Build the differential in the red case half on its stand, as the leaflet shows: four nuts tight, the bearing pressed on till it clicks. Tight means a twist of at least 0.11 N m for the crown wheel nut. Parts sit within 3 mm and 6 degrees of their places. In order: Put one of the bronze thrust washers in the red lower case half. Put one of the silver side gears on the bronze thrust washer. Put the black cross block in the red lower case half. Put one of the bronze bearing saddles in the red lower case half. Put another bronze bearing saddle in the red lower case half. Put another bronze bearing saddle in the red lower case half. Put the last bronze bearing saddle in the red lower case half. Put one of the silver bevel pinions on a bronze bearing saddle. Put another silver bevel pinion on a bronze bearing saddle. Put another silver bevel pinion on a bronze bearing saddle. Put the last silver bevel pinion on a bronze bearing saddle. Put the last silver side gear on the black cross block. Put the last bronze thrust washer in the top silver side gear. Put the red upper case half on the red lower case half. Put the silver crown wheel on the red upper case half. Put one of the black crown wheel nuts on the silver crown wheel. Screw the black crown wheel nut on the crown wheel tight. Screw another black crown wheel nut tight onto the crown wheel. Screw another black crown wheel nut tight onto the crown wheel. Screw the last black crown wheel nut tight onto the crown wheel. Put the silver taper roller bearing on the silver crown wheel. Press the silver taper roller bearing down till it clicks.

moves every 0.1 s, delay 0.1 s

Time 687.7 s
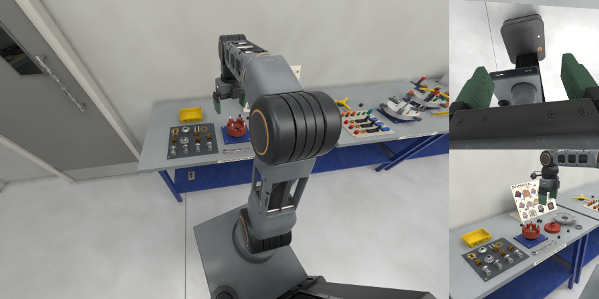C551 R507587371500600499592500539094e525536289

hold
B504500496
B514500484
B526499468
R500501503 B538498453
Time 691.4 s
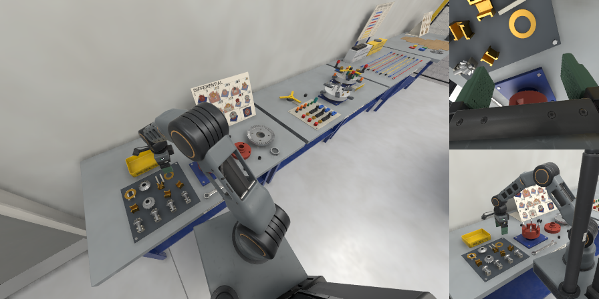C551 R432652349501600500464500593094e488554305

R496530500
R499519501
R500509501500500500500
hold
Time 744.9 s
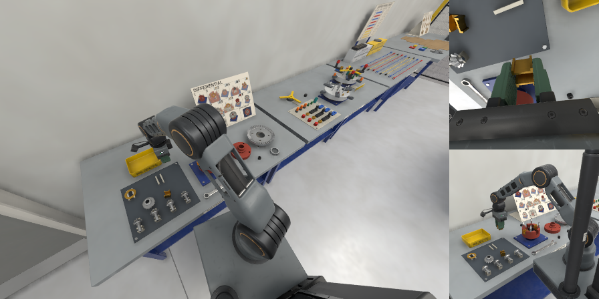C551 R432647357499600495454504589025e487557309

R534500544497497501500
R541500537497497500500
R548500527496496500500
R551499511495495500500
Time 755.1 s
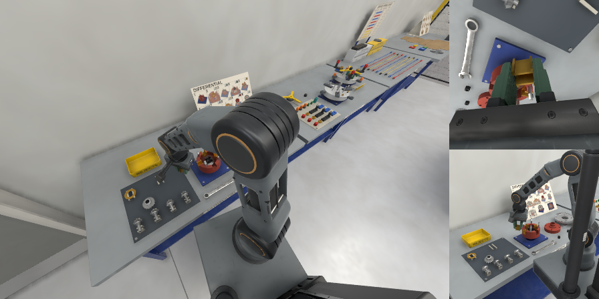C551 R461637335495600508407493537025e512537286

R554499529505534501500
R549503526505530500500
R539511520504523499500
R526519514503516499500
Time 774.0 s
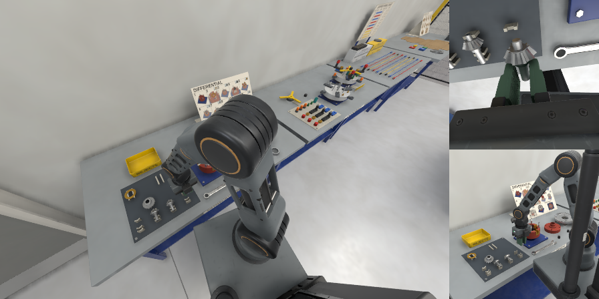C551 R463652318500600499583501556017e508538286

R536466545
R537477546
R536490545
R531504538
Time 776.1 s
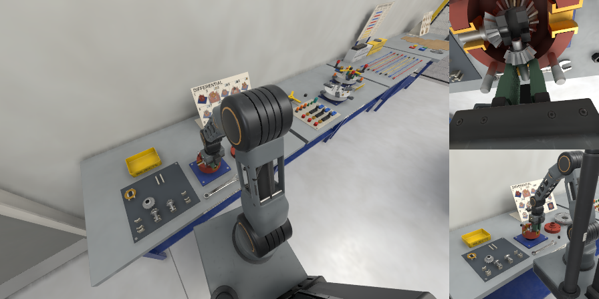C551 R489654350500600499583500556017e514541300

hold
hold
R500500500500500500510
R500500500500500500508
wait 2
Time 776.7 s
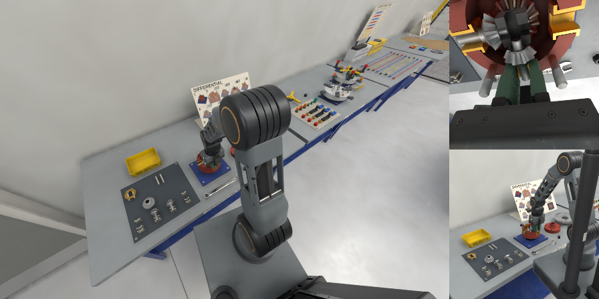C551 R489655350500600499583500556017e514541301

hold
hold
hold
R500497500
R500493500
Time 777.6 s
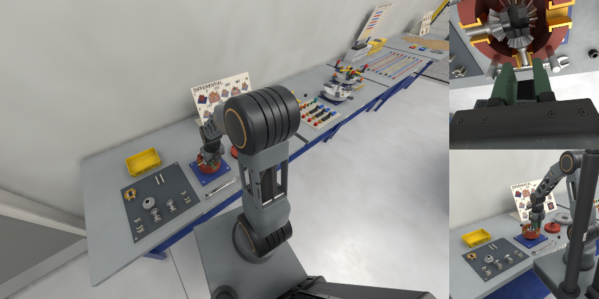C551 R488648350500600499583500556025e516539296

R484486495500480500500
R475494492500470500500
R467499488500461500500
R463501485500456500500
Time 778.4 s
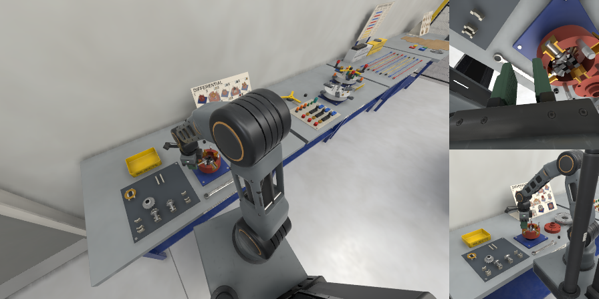C551 R465642339501600500497500600025e510539292

R465513472500453501500
R466513470500453501500
R467514468500452500500
R469514467500452500500
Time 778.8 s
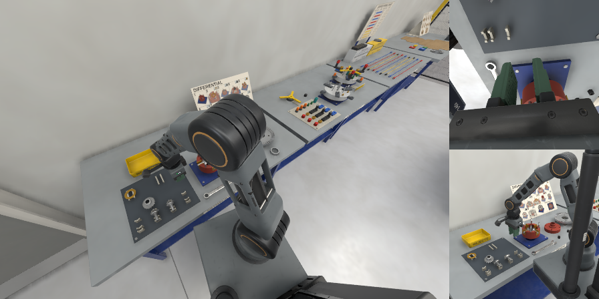C551 R450647327500600500432500573025e501542291

R471513465500453501500
R473513463499453501500
R474514461499453500500
R476513461500455500500
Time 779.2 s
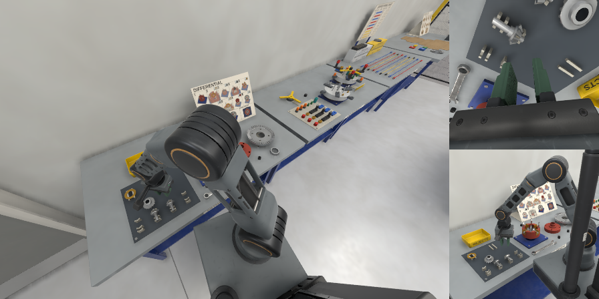C551 R437653312500600500400500508025e492545288

R482511466500462501500
R487509472500470501500
R492506482500481500500
R496502491499490500500
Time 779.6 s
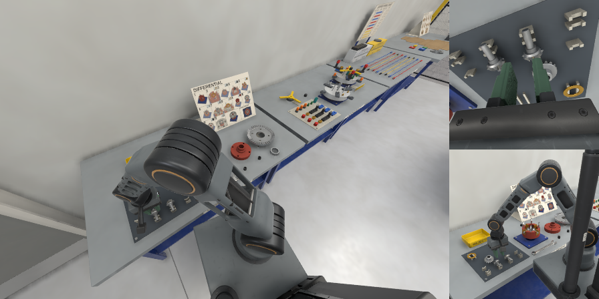C551 R428658297500600500413500451025e485548283

R499501498
hold
R500500500
hold
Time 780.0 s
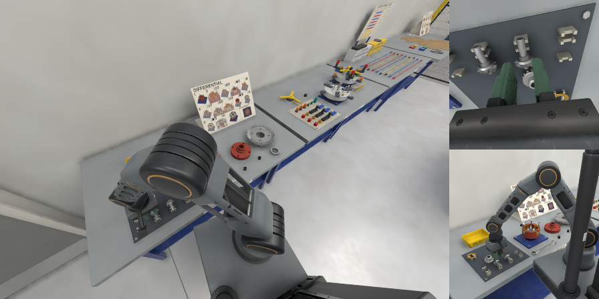C551 R427659295500600499418500443025e485549282

R501500500500500500495
R503502498
R505505495
R505512495
R503519497
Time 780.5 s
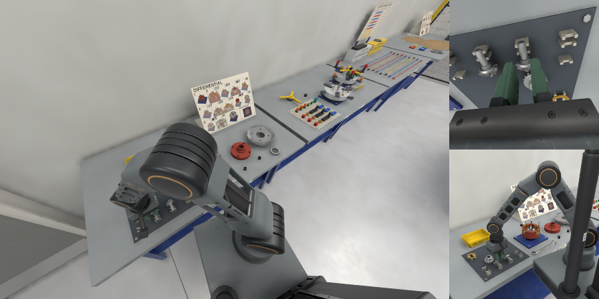C551 R428660294500600499418500443020e485548282

R501522499
R500521499
R500514500
R500507500
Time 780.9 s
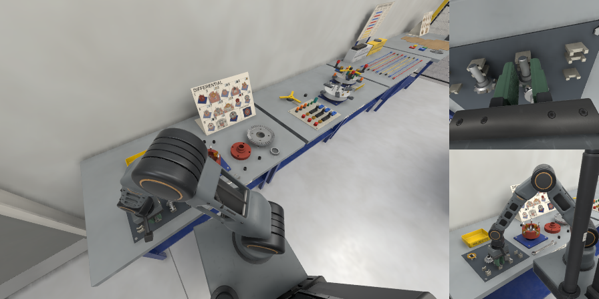C551 R429669293500600499418500443020e479552283

R500503500
hold
hold
R500501500500500500480
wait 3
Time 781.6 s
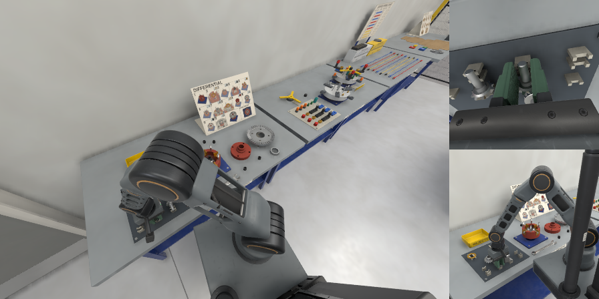C551 R429671293500600499418500443020e478553283

hold
hold
R500500500
R500497500
R500488500
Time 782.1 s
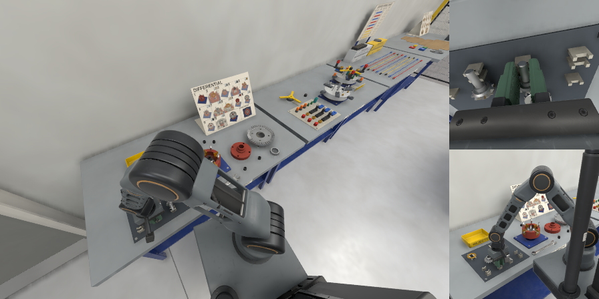C551 R429671293501600499418500443017e478553283

R501476501500501500500
R503465504500505500500
R506457510500512500500
R511454520500522500500
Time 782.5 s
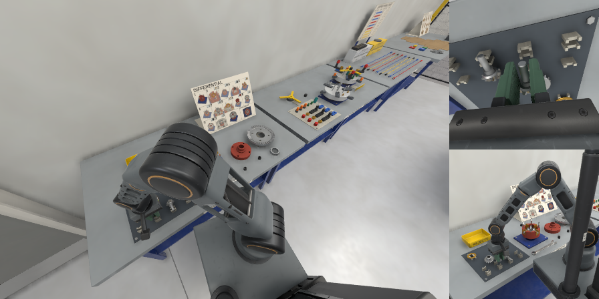C551 R430659294500600499414500448017e485548282

R517455531500534500500
R522463538500543500500
R524474542500547499500
R524486543500549499500
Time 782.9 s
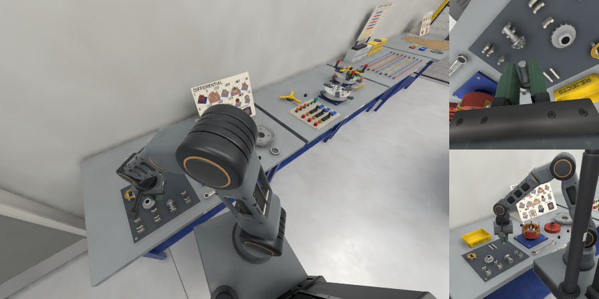C551 R438641308499600499400499501017e499541283

R525495544500550499500
R526499544500550499500
R525500543501549500500
R525500543501549500500
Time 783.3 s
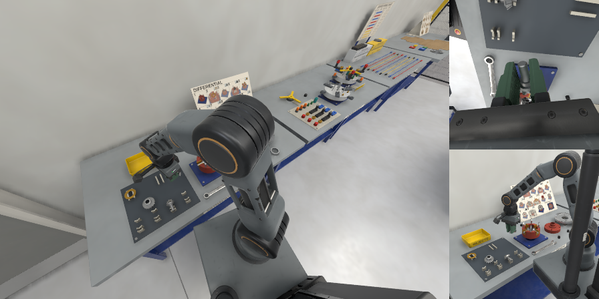C551 R447639324500600499422501562017e505540288

R525500544500549499500
R525501544500550499500
R525501543500550500500
R525500543500550500500
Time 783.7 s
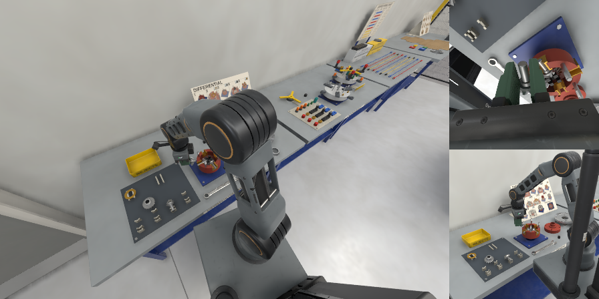C551 R460639346500600499495501600017e507541294

R525501543500549499500
R523505541500546499500
R521510537500542500500
R517517529501533500500
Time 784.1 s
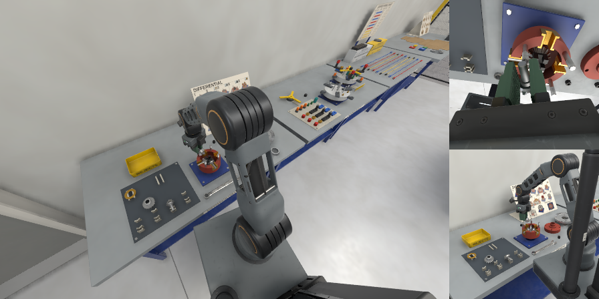C551 R470640364500600499563501578017e508544303

R511524519501522499500
R505523509500511500500
R502515503500504500500
R501507501
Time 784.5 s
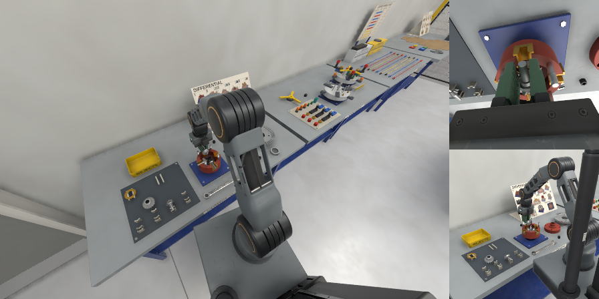C551 R474649371500600499582501557017e507548312

hold
hold
hold
R500500500
R500501500
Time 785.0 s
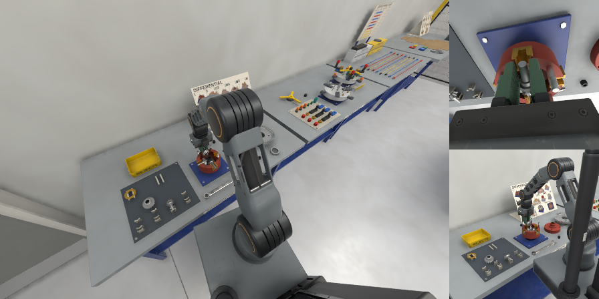C551 R474650371500600499583500556017e506549313

R500504499
R500507499
R500508500
R500508500
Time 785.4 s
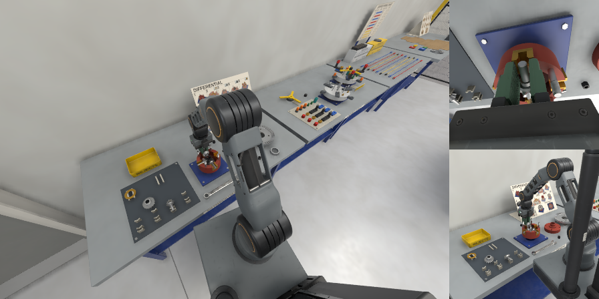C551 R474652371500600499583500556017e506550313

R500505500
R500502500
hold
hold
R500500500500500500510
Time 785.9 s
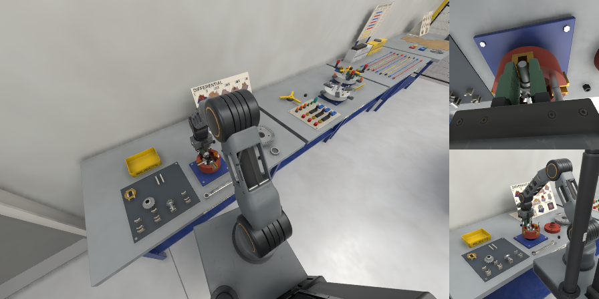C551 R474655371500600499583500556017e505551314

R500500500500500500508
hold
hold
hold
hold
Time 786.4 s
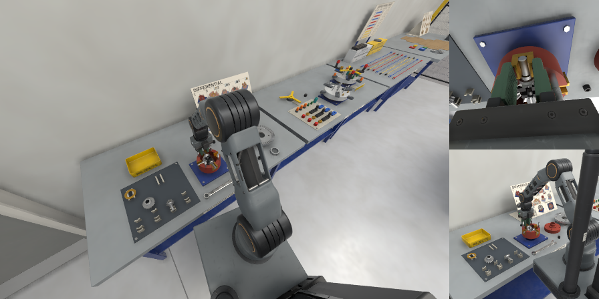C551 R474655371500600499583500556025e505551315

R500499500
R500497500
R500492500
R500483500
R500474499
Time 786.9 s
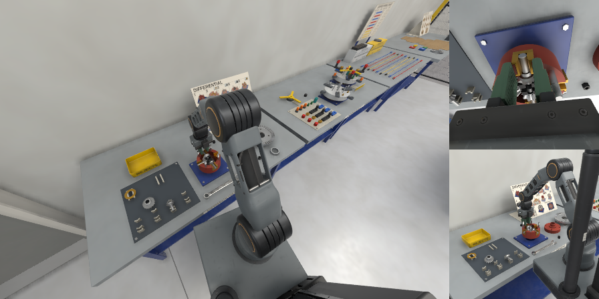C551 R474652371500600499583500556025e505550314

R499473495
R495476488
R489486475
R484496463
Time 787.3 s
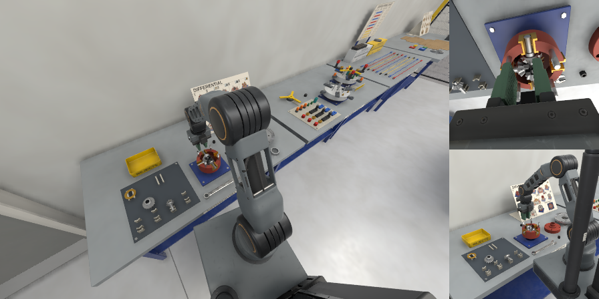C551 R472641367500600499583500556025e508546307

R481505454
R479510447
R477514445
R477517444
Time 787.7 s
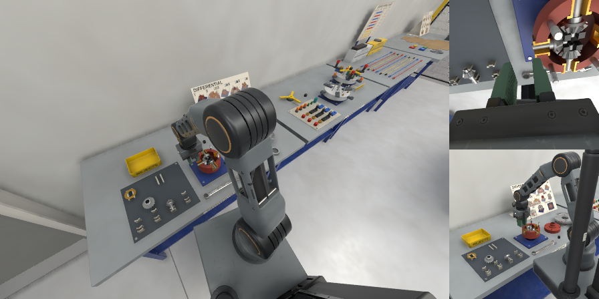C551 R464644346501600500583499556025e507542298

R477519444
R477519444499500501500
R477519445
R478519446
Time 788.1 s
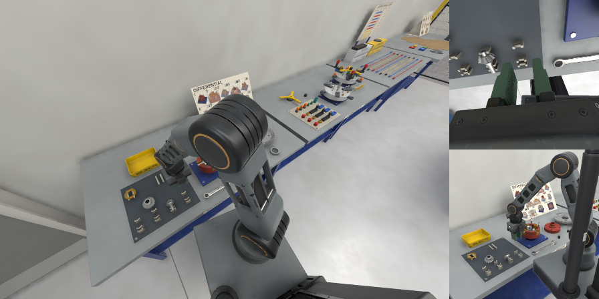C551 R454652321501600500583500556025e503541290

R481516453
R485513463
R490508477
R495504489
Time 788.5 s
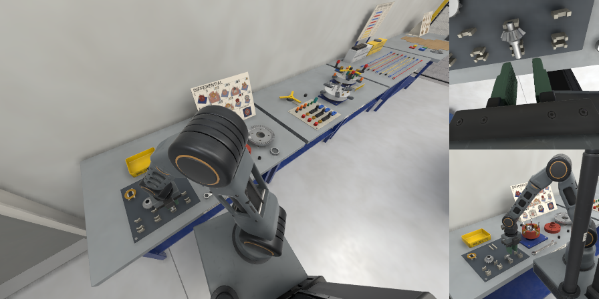C551 R446658303501600500583499556025e496542285

R498502496
hold
hold
hold
R498502503500500500495
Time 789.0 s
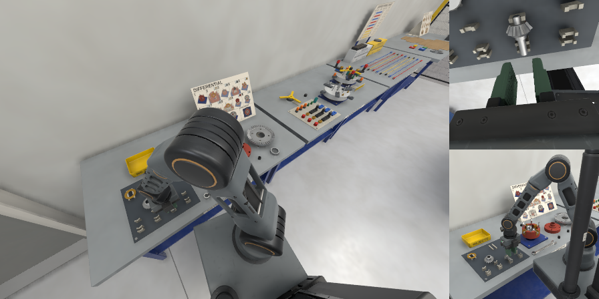C551 R446659301500600499583500556025e495543284

R496505506
R497512506
R499519503
R499522501
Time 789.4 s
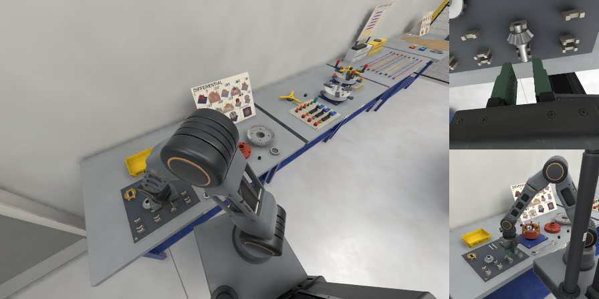C551 R445662303501600499583500556025e492545286

R499521500
R500514500
R500507500
hold
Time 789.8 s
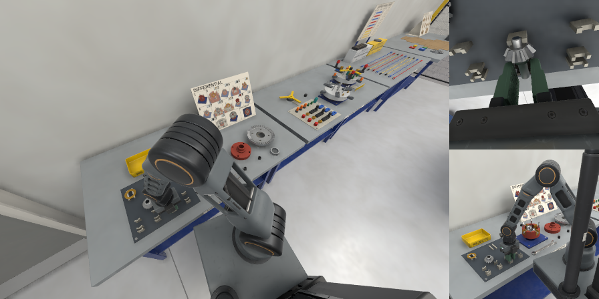C551 R444670303501600499583500556020e486549288

hold
R500501500500500500480
hold
hold
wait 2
